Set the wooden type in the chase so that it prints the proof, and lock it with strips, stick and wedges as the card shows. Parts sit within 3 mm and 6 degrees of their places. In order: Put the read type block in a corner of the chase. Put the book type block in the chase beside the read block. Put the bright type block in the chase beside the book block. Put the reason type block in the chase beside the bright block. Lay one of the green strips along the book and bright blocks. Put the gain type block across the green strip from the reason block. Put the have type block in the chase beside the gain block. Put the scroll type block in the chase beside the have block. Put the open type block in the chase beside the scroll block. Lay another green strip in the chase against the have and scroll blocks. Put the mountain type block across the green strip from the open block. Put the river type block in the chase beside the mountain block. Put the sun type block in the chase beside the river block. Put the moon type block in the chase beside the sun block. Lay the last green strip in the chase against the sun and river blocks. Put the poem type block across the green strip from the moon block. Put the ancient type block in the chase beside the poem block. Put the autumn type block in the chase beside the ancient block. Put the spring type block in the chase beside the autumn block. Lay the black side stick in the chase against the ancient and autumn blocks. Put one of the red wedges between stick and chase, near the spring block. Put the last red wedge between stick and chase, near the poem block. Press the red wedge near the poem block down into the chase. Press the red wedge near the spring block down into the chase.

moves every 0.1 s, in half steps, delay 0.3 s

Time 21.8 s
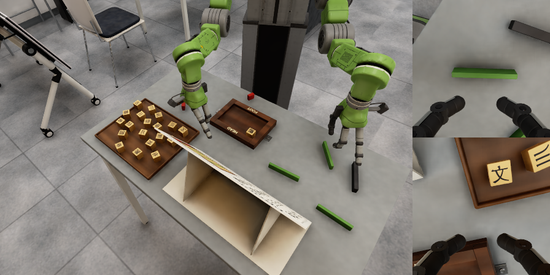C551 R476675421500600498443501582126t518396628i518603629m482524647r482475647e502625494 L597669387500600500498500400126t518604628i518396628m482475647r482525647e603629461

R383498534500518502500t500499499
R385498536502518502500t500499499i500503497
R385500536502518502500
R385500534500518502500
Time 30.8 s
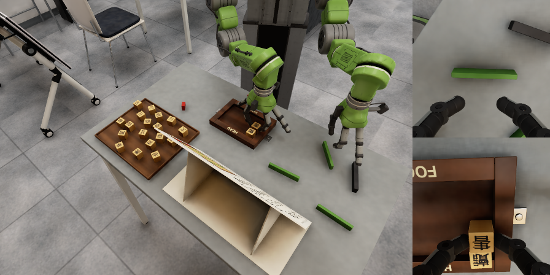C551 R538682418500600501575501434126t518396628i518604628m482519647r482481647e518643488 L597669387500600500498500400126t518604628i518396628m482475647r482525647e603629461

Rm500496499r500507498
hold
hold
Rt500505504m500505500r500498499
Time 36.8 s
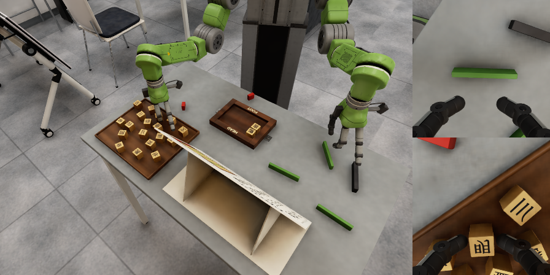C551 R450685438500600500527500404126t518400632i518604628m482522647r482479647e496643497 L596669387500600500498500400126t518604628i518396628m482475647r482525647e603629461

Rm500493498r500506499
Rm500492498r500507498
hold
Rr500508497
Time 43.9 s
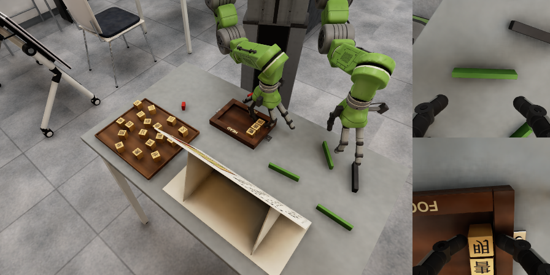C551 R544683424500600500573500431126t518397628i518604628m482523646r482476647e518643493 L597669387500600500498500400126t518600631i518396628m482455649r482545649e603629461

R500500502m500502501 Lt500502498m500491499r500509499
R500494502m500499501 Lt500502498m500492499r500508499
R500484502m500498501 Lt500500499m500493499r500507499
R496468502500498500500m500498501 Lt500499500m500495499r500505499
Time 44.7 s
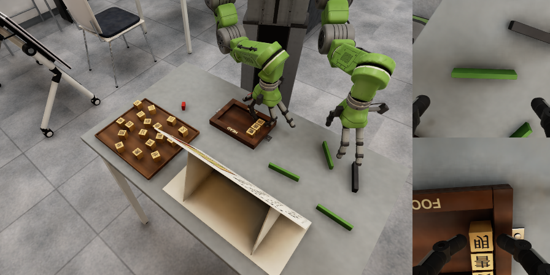C551 R543679424500600500574500432126t518397628i518604628m482523647r482476647e518640492 L597669387500600500498500400126t518603628i518396628m482435647r482565647e603629461

R392496494500434500500 Lt500499501
R380500492500426502500 Lt500498501
R376500490498424502500 Lt500499500
R376498488498424502500 Lt500499500
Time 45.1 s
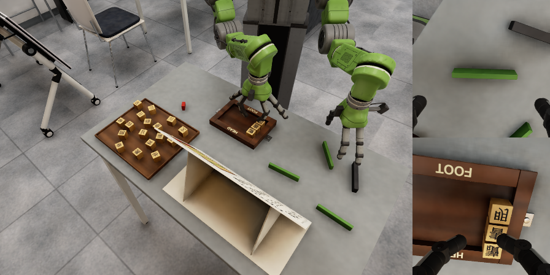C551 R529674423501600500591499458126t518397628i518604628m482524647r482476646e513637494 L597669387500600500498500400126t518601630i518396628m482433647r482567647e603629461

R376498488500424502500
R376500486500422502500
R376500482498424502500
R378498480498424502500
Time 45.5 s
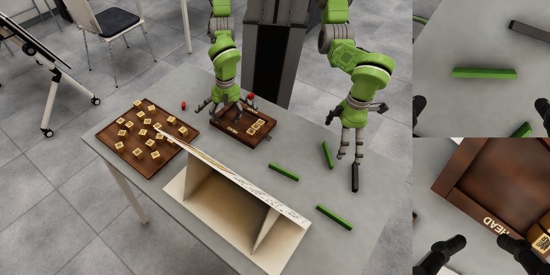C551 R503674421501600500599499513126t518397628i518604628m482524647r482476646e507633494 L597669387500600500498500400126t518599631i518396628m482433647r482567647e603629461

R378498480498424502500
R380500478498422502500
R382502478496424502500
R394506480496432502500
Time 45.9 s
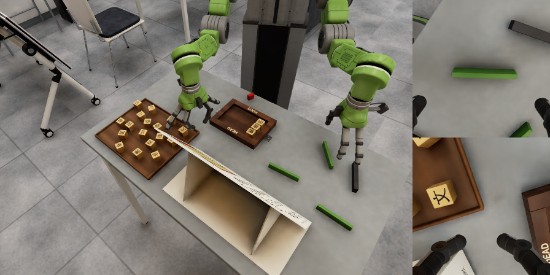C551 R476675417501600501576498565126t518397628i518604628m482524647r482476646e499627486 L597669387500600500498500400126t518599631i518396628m482433647r482567647e603629461

R410508484498442502500
R436506487498458504500
R462502491498474504500
R484500496498488502500
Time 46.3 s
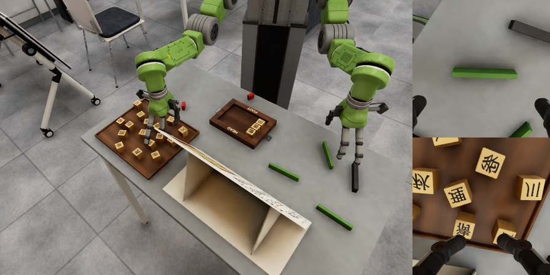C551 R452676412502600501533499594126t518397628i518604628m482524647r482476646e488622478 L596669387500600500498500400126t518599631i518396628m482433647r482567647e603629461

R496498500498496502500
hold
hold
hold
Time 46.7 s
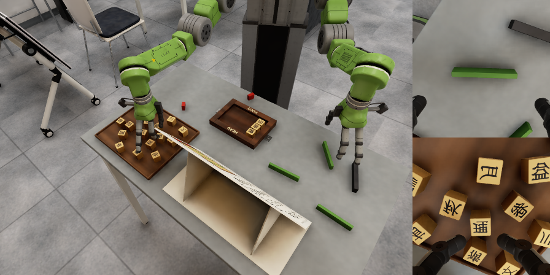C551 R445677411501600501516499599126t518397628i518604628m482524647r482476646e486621476 L596669387500600500498500400126t518599631i518396628m482433647r482567647e603629461

hold
hold
R504498502
hold
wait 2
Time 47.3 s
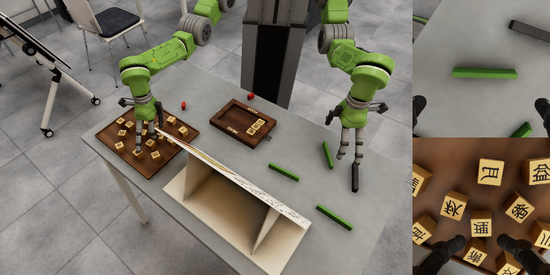C551 R445677411500600500516500599126t518397628i518604628m482524647r482476646e486621476 L596669387500600500498500400126t518599631i518396628m482433647r482567647e603629461

R500510500
R500522502
R500528502
R500528502
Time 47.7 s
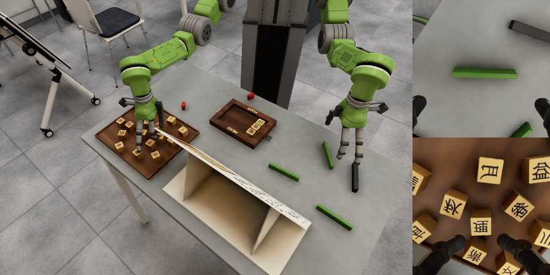C551 R445677411500600500516500599126t518397628i518604628m482524647r482476646e486621476 L596669387500600500498500400126t518599631i518396628m482433647r482567647e603629461

R502522502500502500500
R502516502
hold
R500502502
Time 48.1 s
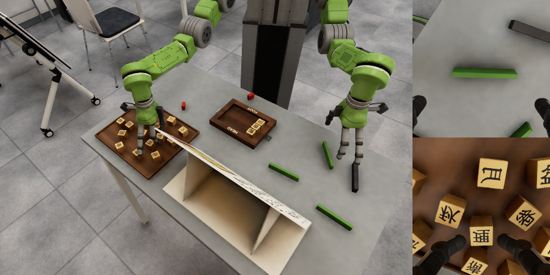C551 R445683411500600500516500599126t518397628i518604628m482524647r482476646e486624476 L596669387500600500498500400126t518599631i518396628m482433647r482567647e603629461

hold
hold
hold
hold
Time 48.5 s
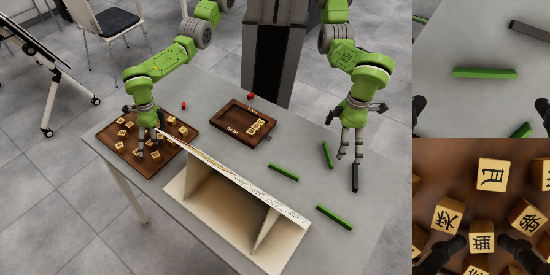C551 R445685411500600500517500599126t518397628i518604628m482524647r482476646e486624476 L596669387500600500498500400126t518599631i518396628m482433647r482567647e603629461

Rt500503502m500496500r500504501
Rt500501500
hold
Rt500501500m500495500r500505499
Rt500502502m500495500r500505499
hold
Rt500502502m500495499r500505499
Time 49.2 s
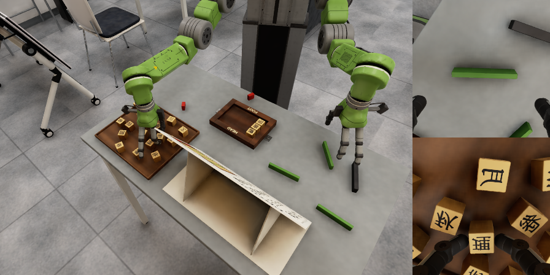C551 R445685411500600500517500599126t518398629i518604628m482521647r482479647e486624476 L596669387500600500498500400126t518599631i518396628m482433647r482567647e603629461

Rm500494499
Rm500493499r500505500
Rt500501501m500493498
Rm500492497r500506499
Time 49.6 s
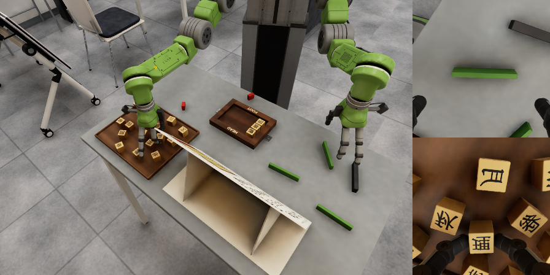C551 R445685411500600500517500599126t518401631i518604628m482519647r482480647e486624476 L596669387500600500498500400126t518599631i518396628m482433647r482567647e603629461

Rr500508498
R502498502
R502490502
R500478502
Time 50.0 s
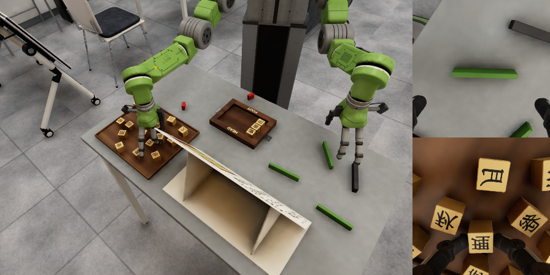C551 R445685411500600500517500599126t518402632i518604628m482518647r482480648e486624476 L596669387500600500498500400126t518599631i518396628m482433647r482567647e603629461

R500458502
R504446504500502500500
R518452506500510500500
R536466511500522500500
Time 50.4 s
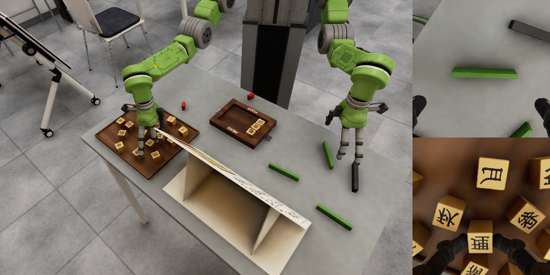C551 R445683411500600500517500599126t518402632i518604628m482518647r482480648e486623476 L596669387500600500498500400126t518599631i518396628m482433647r482567647e603629461

R566480517500540500500
R593492524500556500500
R617498530502568498500
R629500531502576498500
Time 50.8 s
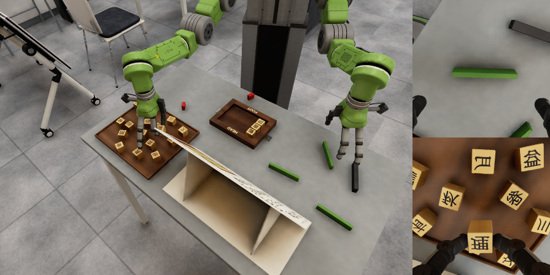C551 R450673412499600499528501596126t518402632i518604628m482518647r482480648e490622480 L596669387500600500498500400126t518599631i518396628m482433647r482567647e603629461

R635502529502580498500
R637502529502580498500
R637502527502580498500
R637502527502580498500
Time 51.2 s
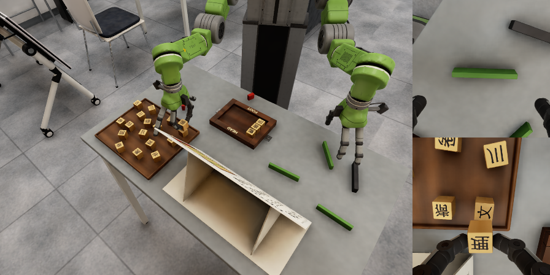C551 R475672418499600499572501569126t518402632i518604628m482518647r482480648e502629490 L597669387500600500498500400126t518599631i518396628m482433647r482567647e603629461

R637500525502580498500
R638500523502580496500
R638502519500580496500
R636504519500578498500
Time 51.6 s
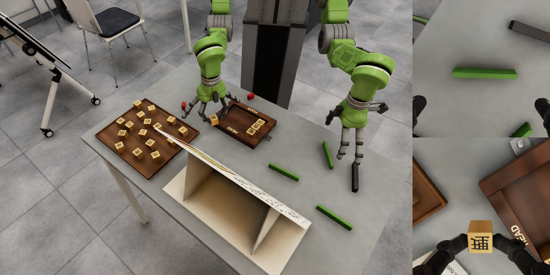C551 R504672423499600500599501517126t518402632i518604628m482518647r482480648e510634497 L597669387500600500498500400126t518599631i518396628m482433647r482567647e603629461

R624508518502572498500
R606510514502562496500
R576508508500544496500
R546504507500528498500
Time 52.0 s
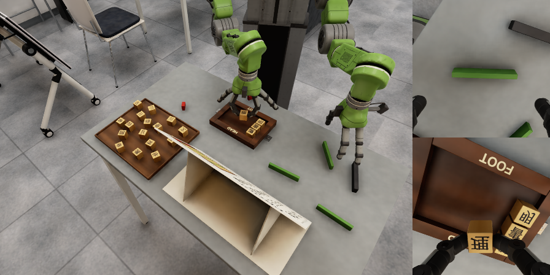C551 R530673427499600500594501466126t518402632i518604628m482518647r482480648e514637497 L597669387500600500498500400126t518599631i518396628m482433647r482567647e603629461

R520502506
hold
R500498502500500496500
hold
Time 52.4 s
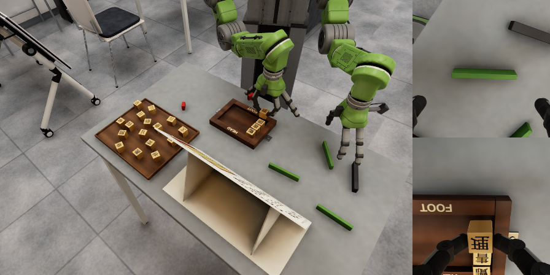C551 R548675429499600501576501435126t518402632i518604628m482518647r482480648e519639494 L597669387500600500498500400126t518599631i518396628m482433647r482567647e603629461

hold
hold
hold
R498500502
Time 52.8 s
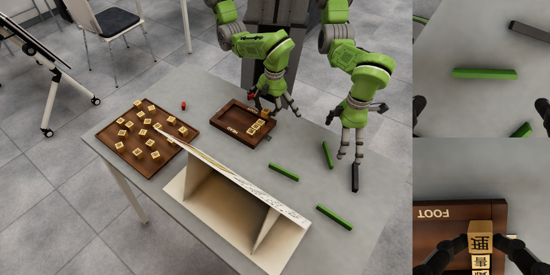C551 R548674429501600501576500435126t518402632i518604628m482518647r482480648e519640494 L597669387500600500498500400126t518599631i518396628m482433647r482567647e603629461

hold
R498498502
R498498502498500502500
hold
R500498502500500500500
R500506504498500502500
R500516504494500506500
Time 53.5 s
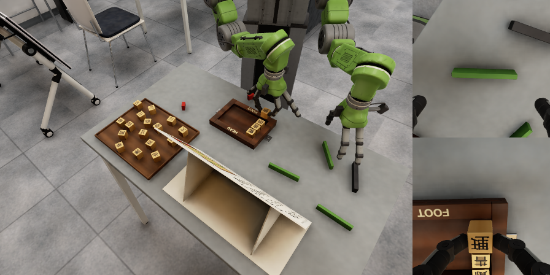C551 R548675429500600500576500435126t518402632i518604628m482518647r482480648e519640494 L597669387500600500498500400126t518599631i518396628m482433647r482567647e603629461

R502522504494500506500
R502520504494500506500e498510510
R498514500494500504500e498504508
R494506496e498500500
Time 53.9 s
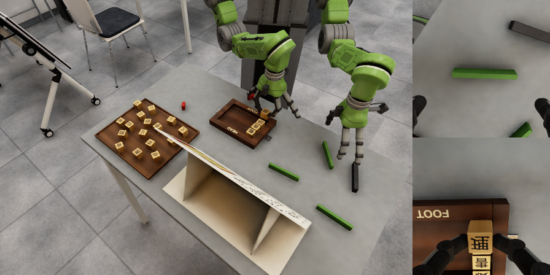C551 R548677429498600498576501435126t518402632i518604628m482518647r482480648e519642495 L597669387500600500498500400126t518599631i518396628m482433647r482567647e603629461

R490500494e500500494
R490498492e500498492
R494502496e500500494
R498508500e500502500
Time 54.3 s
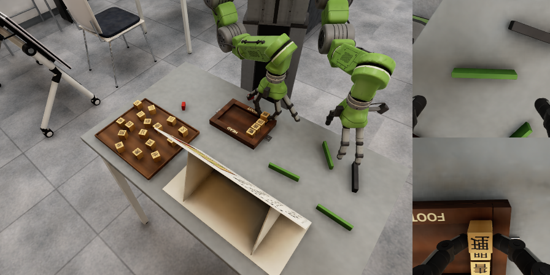C551 R547680428495600495576500435126t518402632i518604628m482518647r482480648e518643496 L597669387500600500498500400126t518599631i518396628m482433647r482567647e603629461

R498514502502500498500
R498514500506500494500
R498510500508500492500
R498506500508498494500
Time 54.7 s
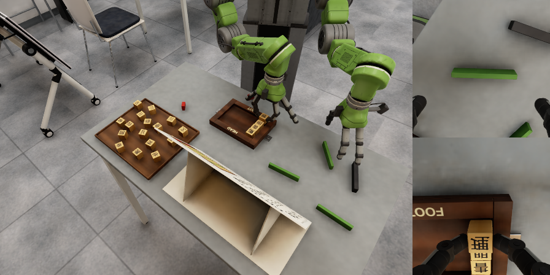C551 R546680427495600495576500435126t518402632i518604628m482518647r482480648e518643496 L597669387500600500498500400126t518599631i518396628m482433647r482567647e603629461

R498504502506498496500
R498502502t500499500r500505498
Rm500496499r500507498
Rt500498499r500508498
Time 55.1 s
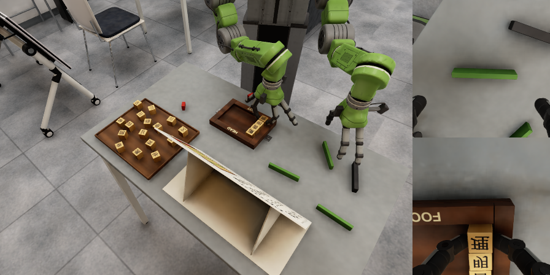C551 R546683427500600501576501436126t518402632i518604628m482517646r482480648e518643494 L597669387500600500498500400126t518599631i518396628m482433647r482567647e603629461

Rt500495495
Rt500498498m500504499r500503498
Rt500497497r500501499
Rr500498499
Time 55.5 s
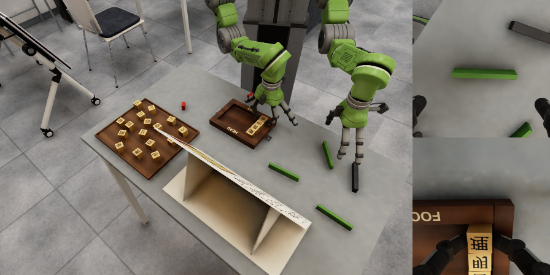C551 R546683427501600501576500436126t518400632i518604628m482518646r482480648e518643494 L597669387500600500498500400126t518599631i518396628m482433647r482567647e603629461

Rm500505500r500496500
Rm500507502r500495501
Rm500508502r500498501
Rm500507502r500500501
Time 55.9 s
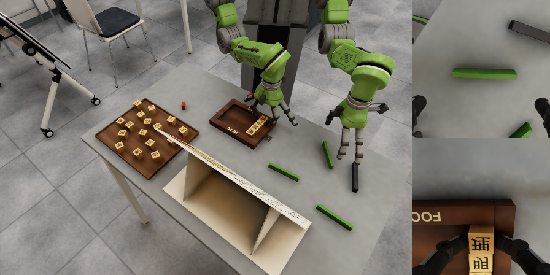C551 R546683427501600502576501435126t518397628i518604628m482520645r482479647e518643494 L597669387500600500498500400126t518599631i518396628m482433647r482567647e603629461

Rr500502500
hold
Rm500504501
Rm500502501
Rm500500501
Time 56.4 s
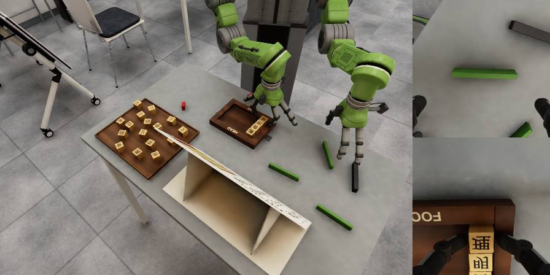C551 R546683427501600502576500435126t518396628i518604628m482524646r482477648e518643494 L597669387500600500498500400126t518599631i518396628m482433647r482567647e603629461

Rm500499501
R500498502m500498501 L498502500
R500490502m500498501 L498510498
R498476502 L498520496
R494462502500498500500m500501500r500500499 L498532492
R480462502500486500500r500499499 L498532492
R458470501500472500500 L498524494
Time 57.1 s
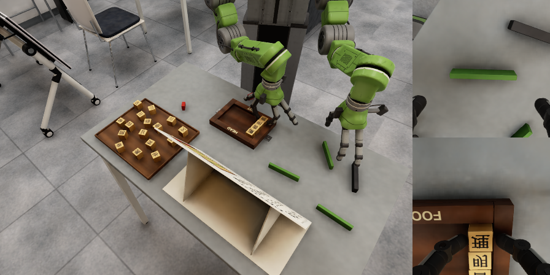C551 R546682427501600502576500436126t518396628i518604628m482523647r482477648e518642494 L597671387500600500498500400126t518599631i518396628m482433647r482567647e603629461

R432482499500454500500m500501500 L500512498
R410492500500438500500m500501500r500499500
R396498498500428502500 L498500502
R390500494498424502500
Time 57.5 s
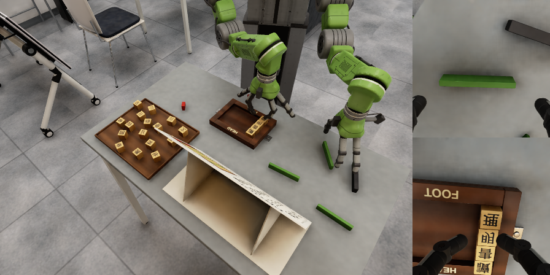C551 R538674426501600502588500452126t518396628i518604628m482524647r482477647e516637495 L596677385500600500498500400126t518599631i518396628m482433647r482567647e603632459

R388500492498422502500
R386500492498422502500
R388500490500424502500
R388500486500424502500
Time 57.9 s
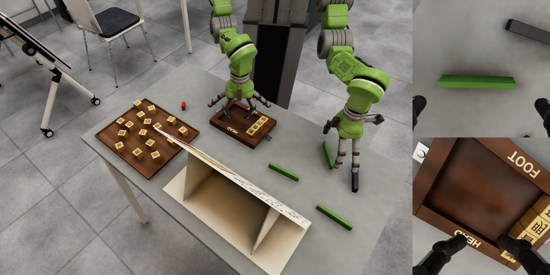C551 R515674425500600501600500506126t518396628i518604628m482524647r482476647e511634498 L596678385500600500498500400126t518599631i518396628m482433647r482567647e603633459

R388498484498422502500
R388498484498422502500
R390500484498422502500
R392498482498422502500
